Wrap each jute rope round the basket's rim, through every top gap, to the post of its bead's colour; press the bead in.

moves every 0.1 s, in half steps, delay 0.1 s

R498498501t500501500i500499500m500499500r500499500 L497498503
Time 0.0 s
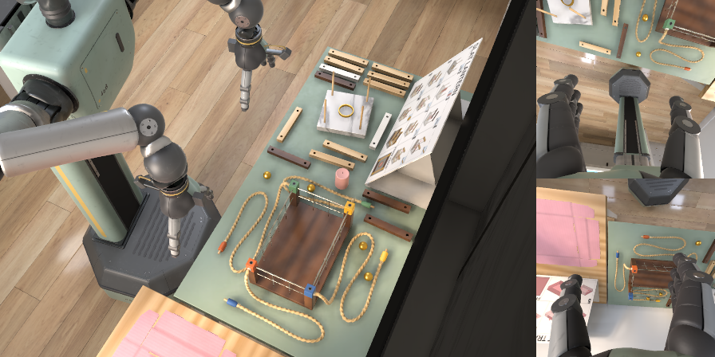C558 R438775394500600500529500596126t500425645i523574647m500574647r477574647e365689379 L473774489500600501470501404126t500576645i523426647m500426647r477426647e448685560

Rt500499498i500496500m500496500r500496500
Rt500512504i500481505m500481505r500481505
R499498504t500528507i500478505m500478505r500478505 L499500502
Rt500530507i500478504m500478504r500478504
Rt500524504i500479502m500478502r500478502
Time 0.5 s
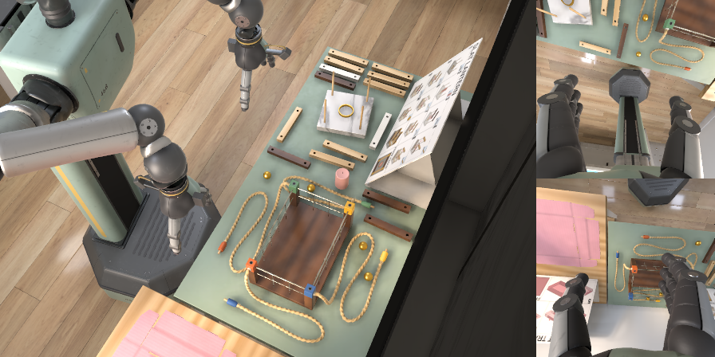C558 R438775394499600501529500596091t500444651i523553651m500553651r477553651e365689379 L473774489500600501470501404126t500576645i523426647m500426647r477426647e448685560

Rt500517501i500483500m500478500r500478500
Rt500513499i500487499m500481499r500478499
Rt500512498i500490498m500485498r500478497
Rt500513497i500492498m500489497r500479496
Rt500514496i500493498m500492497r500479495
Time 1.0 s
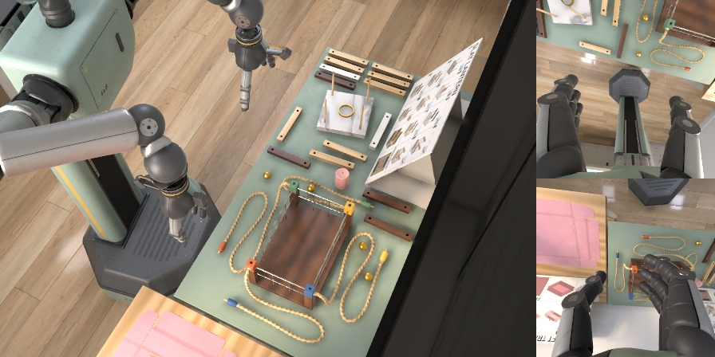C558 R438775394499600501529500596044t500465650i523533650m500527650r477521650e365689379 L473774489500600501470501404126t500576645i523426647m500426647r477426647e448685560

Rt500514495i500493497m500493497r500480493
Ri500494497r500481492
Rt500506497r500481491
Rm500499499r500482489
Rr500485489
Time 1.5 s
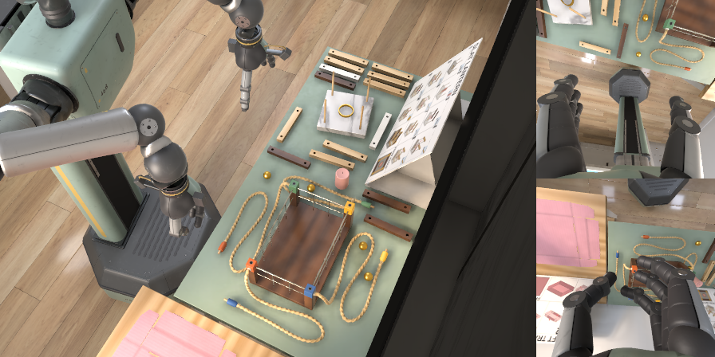C558 R438775394499600501529500596025t500478646i523525647m500520647r477495640e365689379 L473774489500600501470501404126t500576645i523426647m500426647r477426647e448685560

R496496505r500490491
Rr500494492
Rr500496493
Rr500497494
Rr500497493
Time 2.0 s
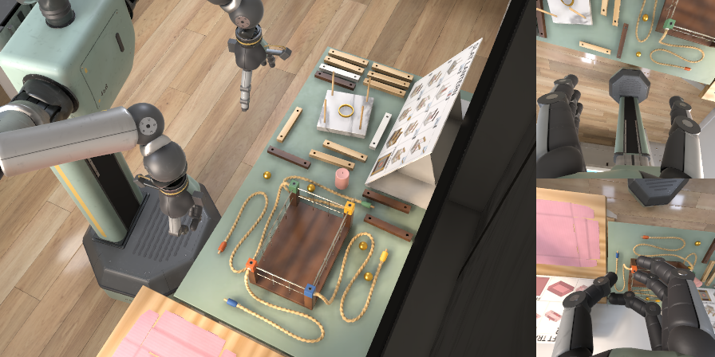C558 R437775394499600500529500596023t500479645i523525647m500520647r477481625e365689379 L473774489500600501470501404126t500576645i523426647m500426647r477426647e448685560

Rr500498494 Lt500497499i500502499m500502499r500502499
Rr500498494 Lt500496501i500511503m500511503r500511503
Rr500499494 Lt500476507i500522506m500522506r500522506
Rr500499494 Lt500466508i500522505m500522505r500522505
Rr500499494 Lt500466506i500522503m500522503r500522503
Rr500499493 Lt500475502i500522501m500522501r500522501
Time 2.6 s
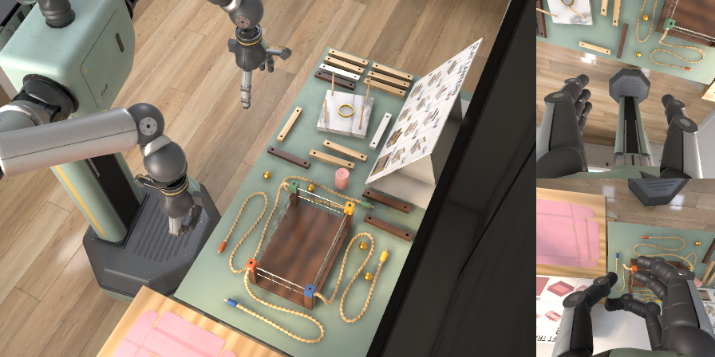C558 R437775394499600501529500596023t500479645i523525647m500520647r477478616e365689379 L473774489500600501470501404098t500559650i523444651m500444651r477444651e448685560

Rr500500493 Lt500483500i500521500m500522500r500522500
Rr500500494 Lt500487498i500517498m500522498r500522498
Rr500500494 Lt500487497i500512498m500516498r500522497
Rr500500494 Lt500487495i500509497m500512497r500521495
Rr500501494 Lt500486494i500508497m500508497r500520494
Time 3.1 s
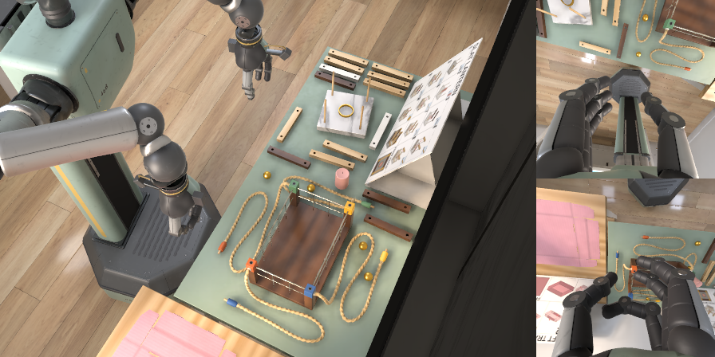C558 R437775394499600501529500596023t500479645i523525647m500520647r477477605e365689379 L473774489500600501470501404035t500529651i523472650m500476650r477479650e448685560

Rr500501494 Lt500489495i500507497m500506497r500520493
Rr500501495 Lr500519491
Lr500518490
Li500501499m500501499r500517489
L497498503r500513490
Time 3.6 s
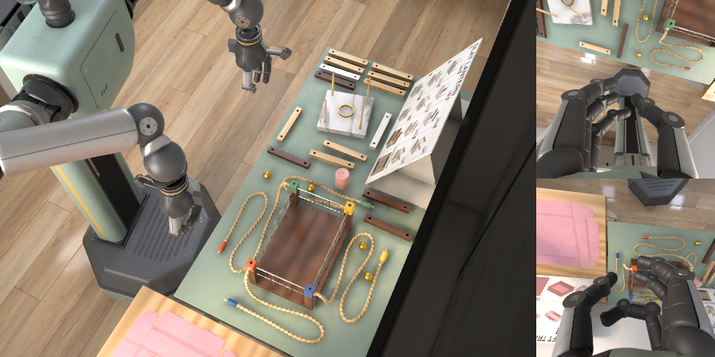C558 R437775394499600501529500596023t500479645i523525647m500520647r477478598e365689379 L473774489500600501470501404016t500517645i523480647m500483647r477505640e448685560

L496496505r500509492
Lr500505493
L497498503r500503494
Lr500502494
Lr500502494
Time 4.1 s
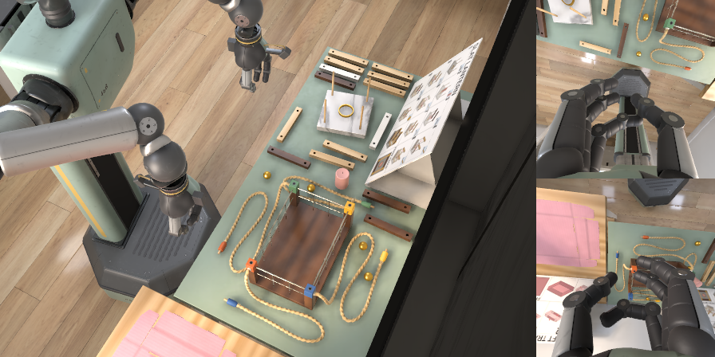C558 R437775394499600501529500596023t500479645i523525647m500520647r477479597e365689379 L472773490500600501470501404015t500516645i523481646m500484647r477519626e448685560

Lr500502494 B502502497
Lr500502494 B506506487
Lr500501494 B512511474
Lr500501494 B519516462
Lr500501494 B525521452
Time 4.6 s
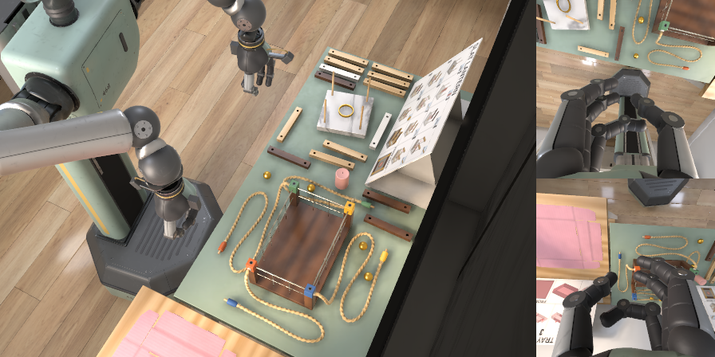C558 R435775391500600501536500593023t500479645i523525647m500520647r477479597e362689381 L476773484500600501464501407015t500516645i523481646m500484647r477522616e457685556

Lr500501493 B530526442
Lr500500494 B533528434
Lr500500494 B536530429
Lr500500494 B538531424
Lr500500494 B539532423
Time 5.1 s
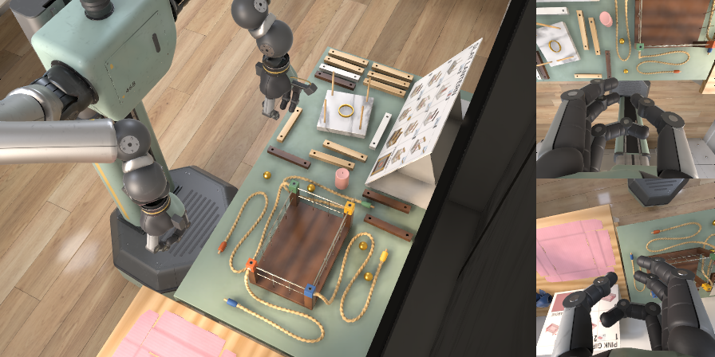C558 R428775383500600501556500583023t500479645i523525647m500520647r477479597e355689388 L489773464500600501444501417015t500516645i523481646m500484647r477523607e482685541

Lr500499494 B539531424
Lr500499494 B536530429
Lr500499495 B534528433
B530525439
B525521449
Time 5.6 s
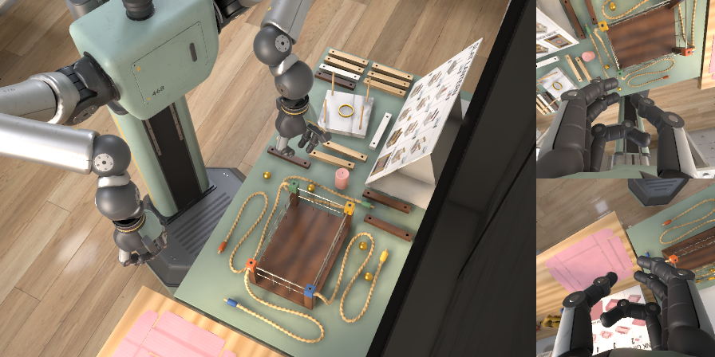C558 R418775375500600501576500565023t500479645i523525647m500520647r477479597e348689400 L498774437500600501424501435015t500516645i523481646m500484647r477522598e512685512

B519517460
B514513471
B507507484
hold
hold
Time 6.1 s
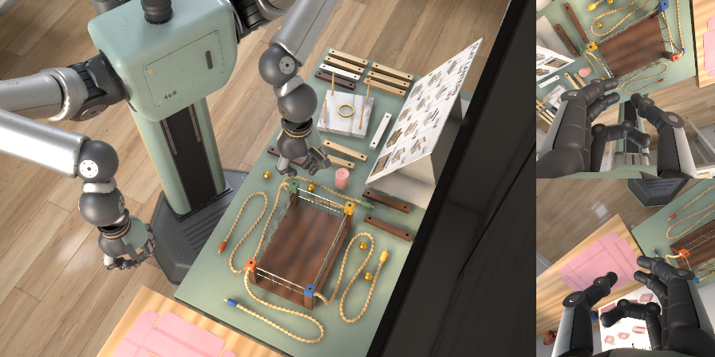C558 R412775372500600501583500556023t500479645i523525647m500520647r477479597e345689406 L499774425500600501417501444015t500516645i523481646m500484647r477522598e524685495

hold
hold
hold
hold
hold
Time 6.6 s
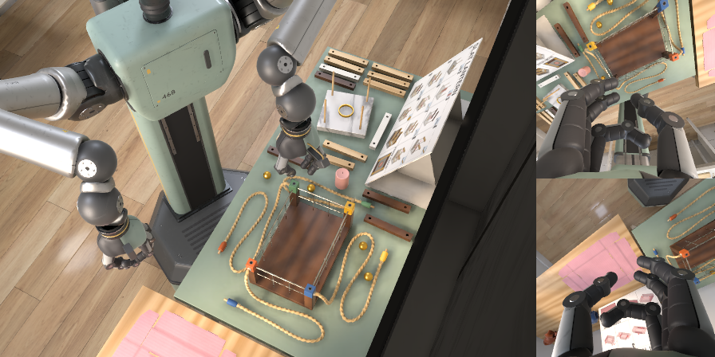C558 R412775372500600501583500556023t500479645i523525647m500520647r477479597e345689406 L499773425500600501417501444015t500516645i523481646m500484647r477522598e524685495

hold
hold
hold
hold
R499498502
R496496501
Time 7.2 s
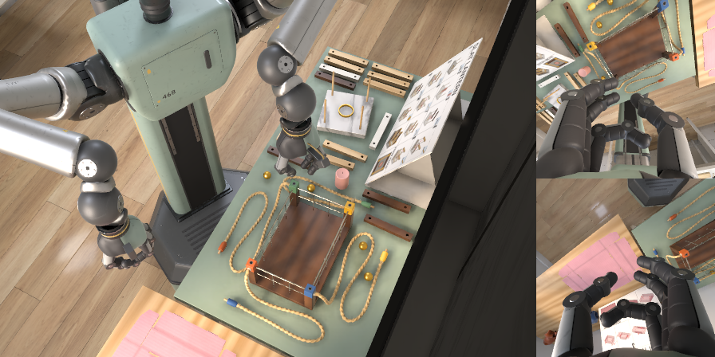C558 R412775373500600501583500556023t500479645i523525647m500520647r477479597e345689406 L499773425500600500417501444015t500516645i523481646m500484647r477522598e524685495

R490494497499502498500
R485494496499502496500
R481494495499502496500e481502509
R479492494498502493500e478502513
R477490494498502493500e472506511
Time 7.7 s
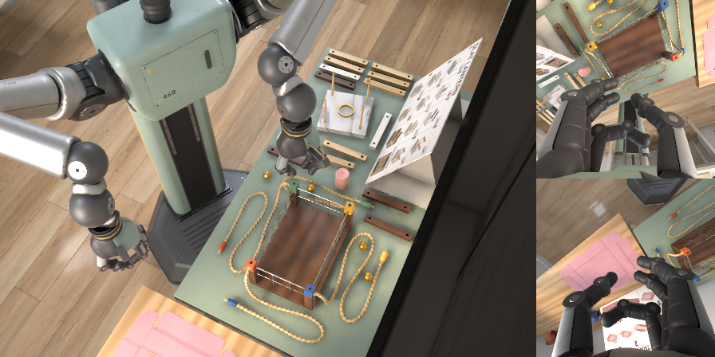C558 R409774371502600500584498555023t500479645i523525647m500520647r477479597e341690407 L499773425500600501417501444015t500516645i523481646m500484647r477522598e524685495

R473492493498504493500e468508512
R469492492498504491500e463512513
R467494493499502489500e458516516
R467496493499502489500e458518517
R468498495497502487500e456524517
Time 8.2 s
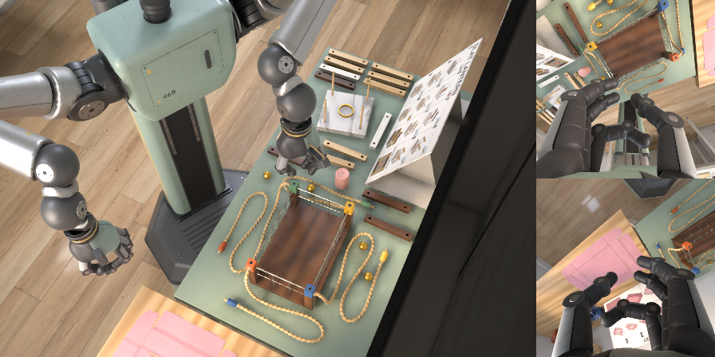C558 R401772368511599499584492553023t500479645i523525647m500520647r477479597e331693412 L499773425500600500417501444015t500516645i523481646m500484647r477522598e524685495

R470500496498502485500e454530516
R472504496498500485500e455534514
R475508499500498484500e455538513
R482510503500498484500e458542511
R488514505499496481500e458550511
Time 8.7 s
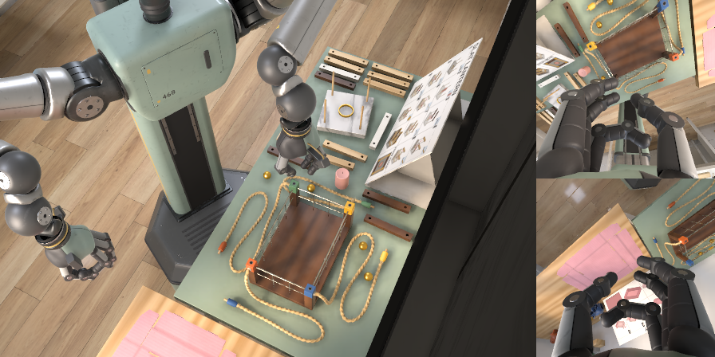C558 R393773366525597498583480553023t500479645i523525647m500520647r477479597e317702417 L499773425500600500417501444015t500516645i523481646m500484647r477522598e524685495

R493518509500494479500e461558508
R501520511501492480500e466560503
R511524513501488480500e471562498
R522526517500486477500e477570494
R532526519500484477500e482572489
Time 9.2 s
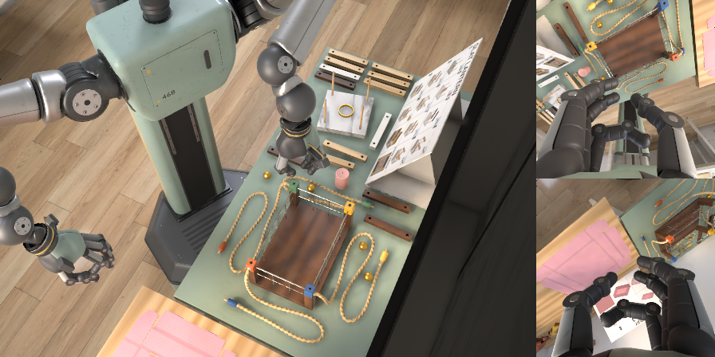C558 R393779368543590501574464558023t500479645i523525647m500520647r477479597e306718419 L498773425500600500417501444015t500516645i523481646m500484647r477522598e524685495

R541526524500480479500e493570481
R552528529500476479500e501570475
R563526534500474479500e507572469
R570520540498472479500e518572464
R577514544498468479500e528570458
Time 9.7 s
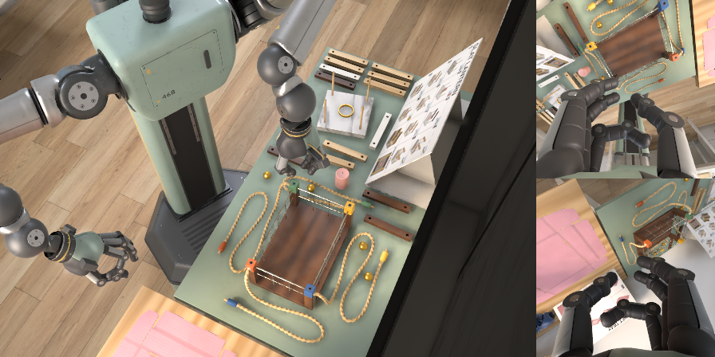C558 R408787375561578512549450571023t500479645i523525647m500520647r477479597e305741412 L499773425500600501417501444015t500516645i523481646m500484647r477522598e524685495

R584510550495466480500e536562454
R587508555492464483500e545550450
R587500559490462485500e554540446
R586496563488460484500e561532444
R582496570487458486500e564518447
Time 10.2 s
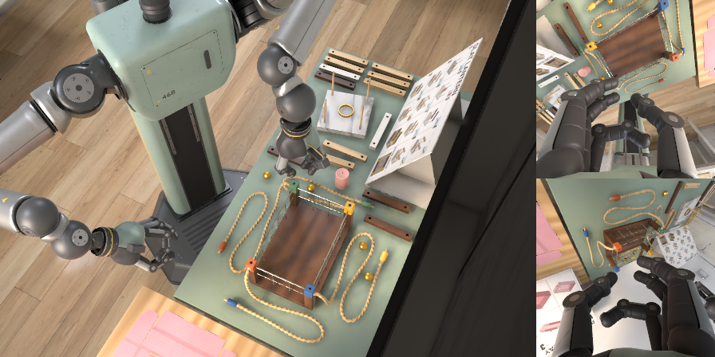C558 R431789389566569530513450586023t500479645i523525647m500520647r477479597e318754398 L499773425500600501417501444015t500516645i523481646m500484647r477522598e524685496

R574494570484458489500e568504450
R567494572482458491500e571498451
R562494575481458493500e575486454
R553498573481458495500e574472458
R543500570478458498500e577464461
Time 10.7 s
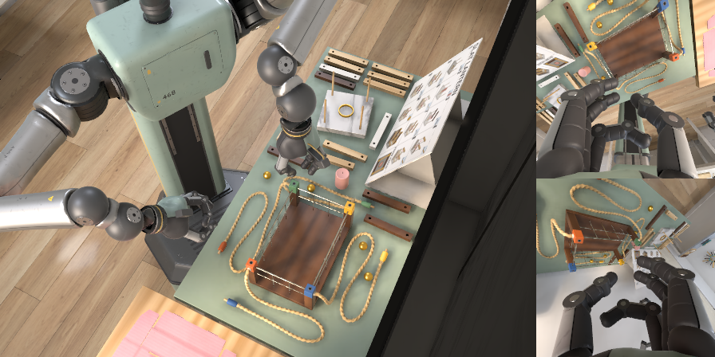C558 R448788406558569543478463590023t500479645i523525647m500520647r477479597e333753388 L499773425500600501417501444015t500516645i523481646m500484647r477522598e524685496

R536504566475460499500e577458469
R527508559475462501500e571448474
R519512553476464504500e569442482
R511514544476466504500e567440491
R503516536474468505500e559440496
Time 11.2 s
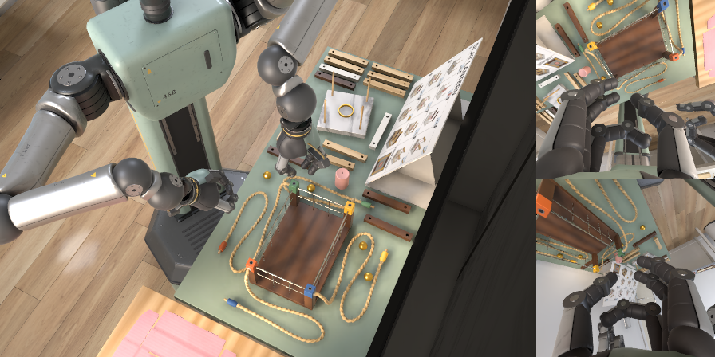C558 R457790423541579546445482581023t500479645i523525647m500520647r477479597e353740380 L499773425500600501417501444015t500516645i523481646m500484647r477522598e524685495

R497516526473470507500e558436501
R493518517473472509500e555434505
R491518510475474510500e549434509
R486518505476476510500e544436514
R484516498476478510500e538438519
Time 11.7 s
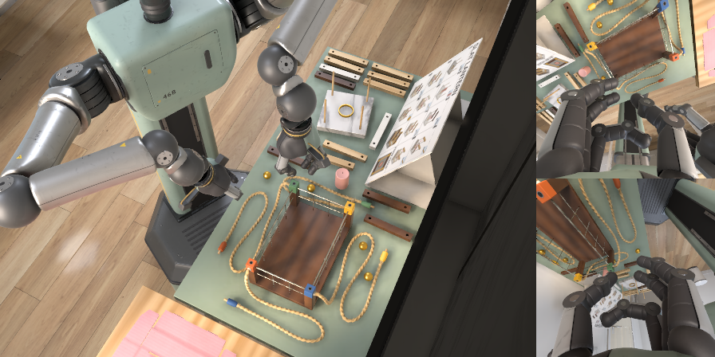C558 R456796428524591534425495566023t500479645i523525647m500520647r477479597e367723381 L499773425500600500417501444015t500516645i523481646m500484647r477522598e524685495

R482514491476480510500e534442520
R481510486479484509500e529448523
R482508483479486509500e527450524
R482508481479488509500e527452524
R482504481481490509500e523458523
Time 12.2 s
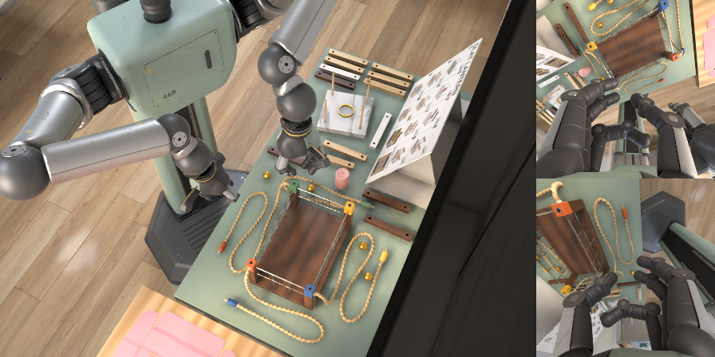C558 R451800425510598518415500552023t500479645i523525647m500520647r477479597e376707387 L499773425500600500417501444015t500516645i523481646m500484647r477522598e524685496

R482502483485492508500e519464522
R482502483488492507500e515470521
R485500486488494507500e514474518
R489498489490494506500e512480516
R491498489493496504500e509484511
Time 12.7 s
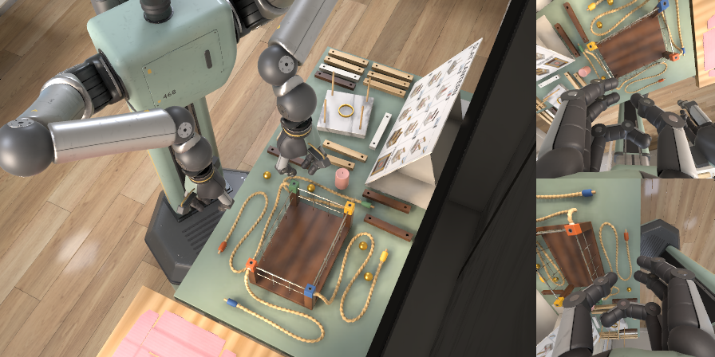C558 R446801419502600504411500545023t500479645i523525647m500520647r477479597e380698392 L499773425500600501417501444015t500516645i523481646m500484647r477522598e524685495

R494498492495498503500e506490508
Re505494504
R498498501
hold
hold
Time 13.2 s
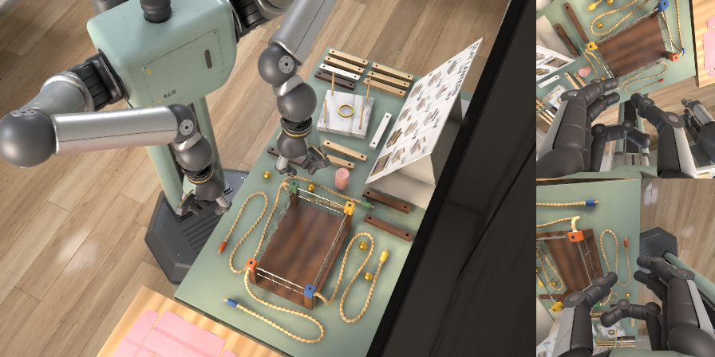C558 R445801417500600501410500543023t500479645i523525647m500520647r477479597e381695394 L499773425500600500417501444015t500516645i523481646m500484647r477522598e524685495

hold
R499532502498500499500 L526522532504492509500
R499564502498500501500 L551546562509484519500
R503578503498500501500 L567558574512482524500
R506576502 L569556575512482524500
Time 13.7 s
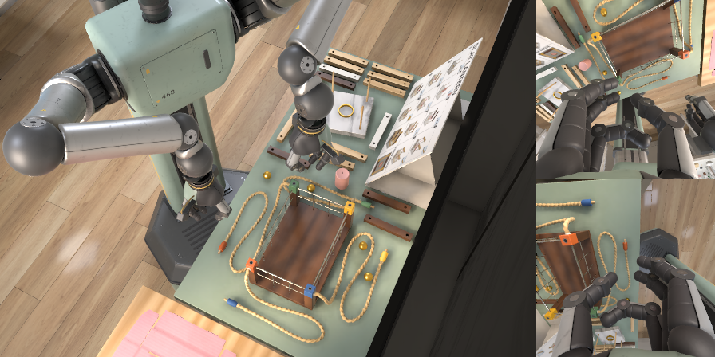C558 R445812417500600499410500543023t500479645i523525647m500520647r477479597e387701391 L507781435489599506423495437015t500516645i523481646m500484647r477522598e535692503

R499574502498500501500e542542484 L562556575513482522500
R495574503496500501500e546540490 L558554574511480520500
R497574503 L557554572511480520500
R498574501 L559554572513482522500e534546549
R498576499498500499500 L561556573513482522500e530544543
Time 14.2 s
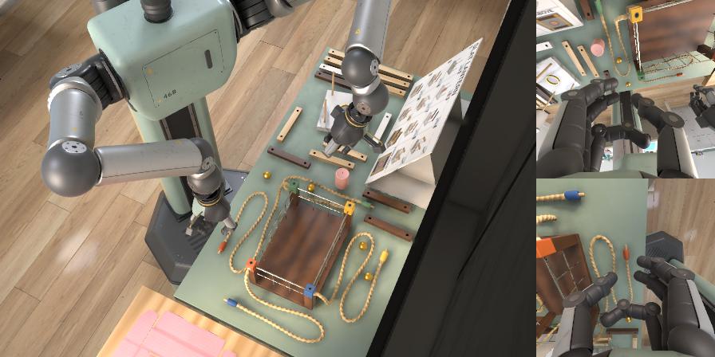C558 R445831417499600498410500543023t500479645i523525647m500520647r477479597e396710388 L522795453469594512436488424015t500516645i523481646m500484647r477522598e547704517

R498570499e522574479 L559552566511482520500e525542538
R499540502498500499500e507558483 L534530541507490512500e514524518
R496514501 L508510517
hold
R496498501
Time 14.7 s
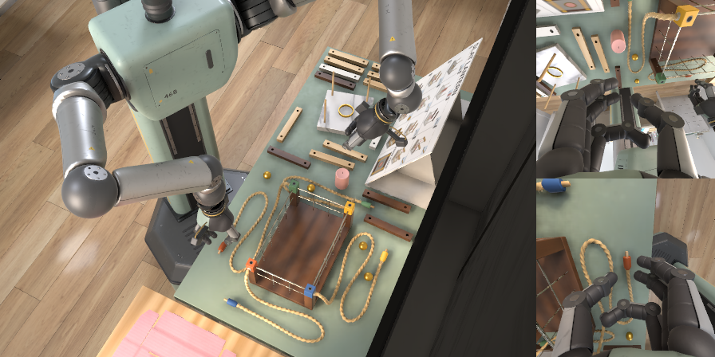C558 R445843417499600496410500543023t500479645i523525647m500520647r477479597e400724384 L532804464456589514445486418015t500516645i523481646m500484647r477522598e553712526

L498498499
hold
hold
R498500499
hold
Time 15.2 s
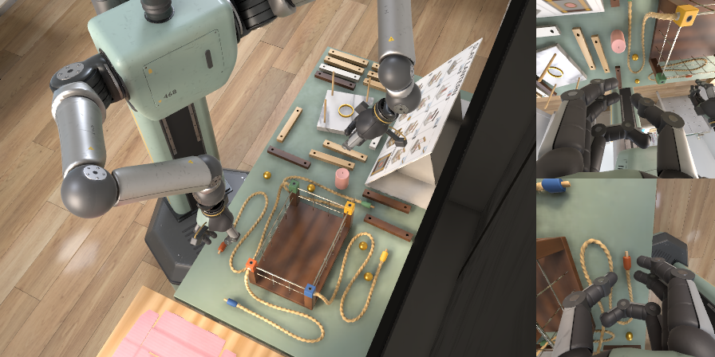C558 R445843417499600496410500543023t500479645i523525647m500520647r477479597e401724384 L532804464456589514445486418015t500516645i523481646m500484647r477522598e553712525

hold
hold
R496524501e504528495
R496550501e500562485
R496554501e503564488
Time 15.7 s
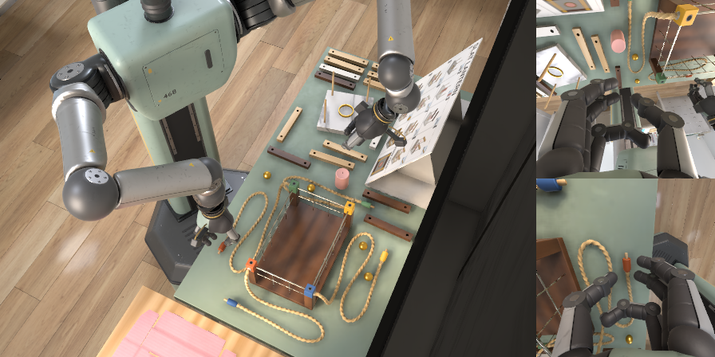C558 R445848417498600497410500543023t500479645i523525647m500520647r477479597e401730383 L532804464457589514445486418015t500516645i523481646m500484647r477522598e553712525

R496546501500502500500e504548493
R496534499e505534497
R496526501e497530495
R498514499e497522497
hold
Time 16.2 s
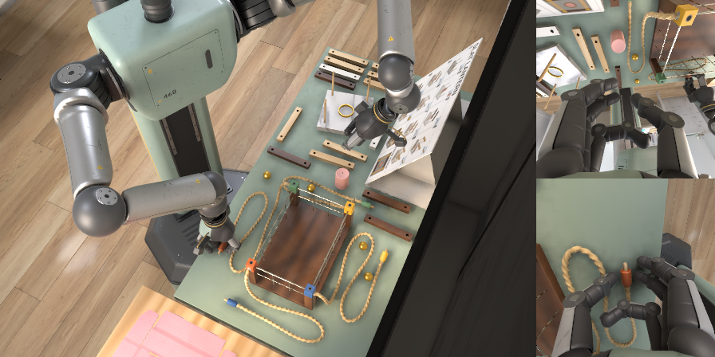C558 R445856417498600496410500544023t500479645i523525647m500520646r477479597e401739381 L532804464457589514445486418015t500516645i523481646m500484647r477522598e553712525

hold
Rm500499501
hold
R496504501t500499501m500498501
R498502501
Rm500498501
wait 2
Rt500508499m500492499
Rt500511499
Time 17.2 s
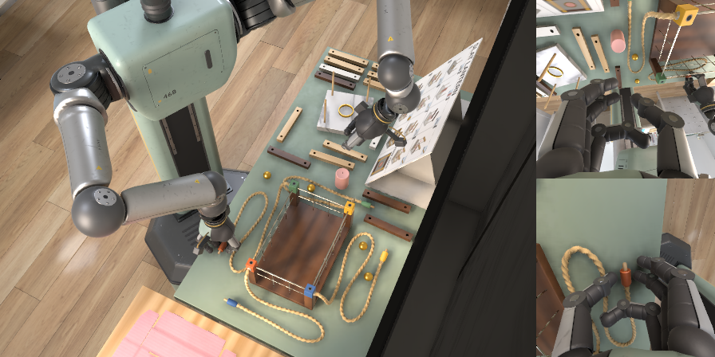C558 R445856417498600497410500544021t500479645i523525647m500518647r477479597e401739381 L532804464457589514445486418015t500516645i523481646m500484647r477522598e552712525

Rt500511499
Rt500511499m500496499
Rm500495499
Rt500507498m500494499
Rt500504497m500493498
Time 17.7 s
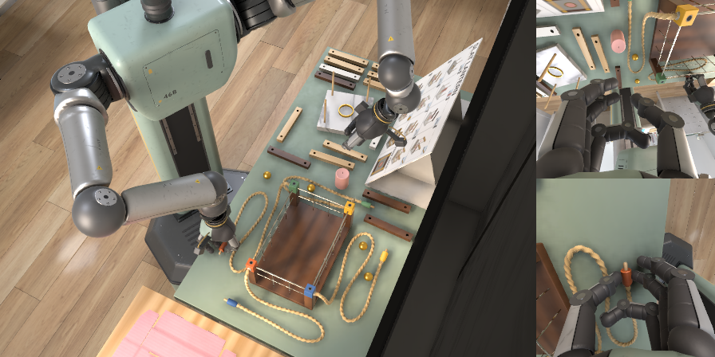C558 R445856417499600496410501544011t500486646i523525647m500515647r477479597e401739381 L532804464457589514445486418015t500516645i523481646m500484647r477522598e553712525

Rt500502496
Rt500498497
Rt500497497
hold
Rt500499499
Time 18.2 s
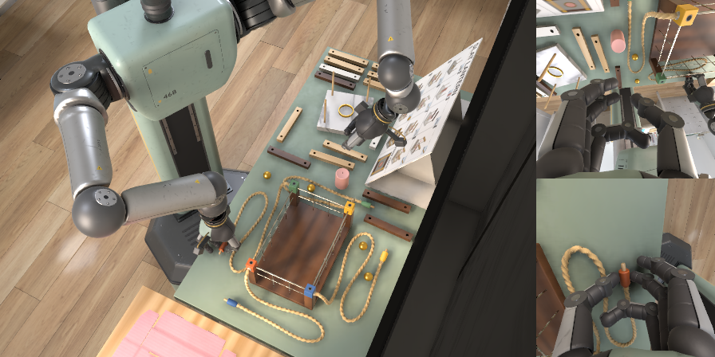C558 R445856417498600497410500544013t500482643i523525647m500513646r477479597e401739381 L532804464457589514445486418015t500516645i523481646m500484647r477522598e552712525

Rt500502501
R498492499t500505503
R498478499m500496499
R498458501m500495499
R499442504t500505500m500493498
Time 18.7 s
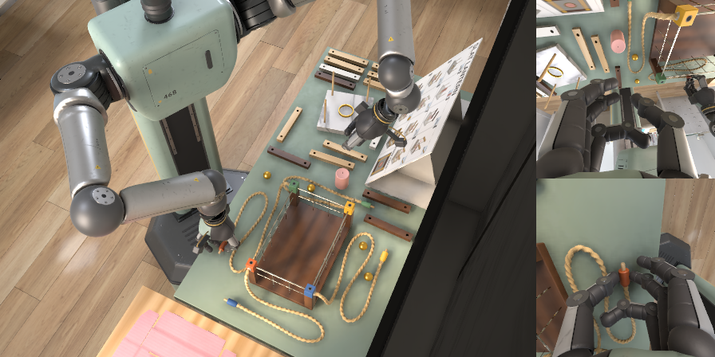C558 R445854417498600497410500544012t500482646i523524647m500512647r477479597e400738381 L532804464457589514445486418015t500516645i523481646m500484647r477522598e552712525

R499450504
hold
R498496501m500493498
hold
hold
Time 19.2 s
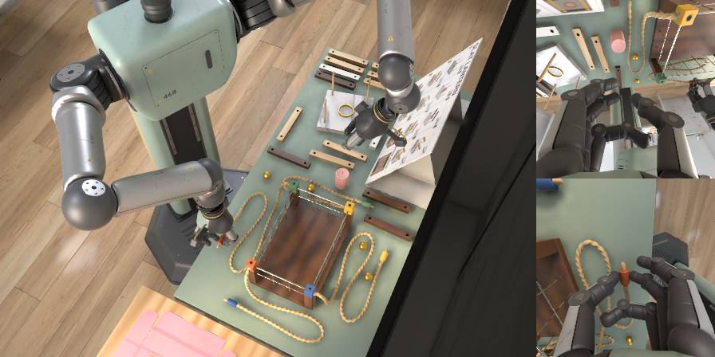C558 R445846417498600497410500544012t500483647i523524647m500512647r477479597e399732382 L532804464457589514445486418015t500516645i523481646m500484647r477522598e552712525

hold
hold
R496498501
hold
hold
R520462547497526510500
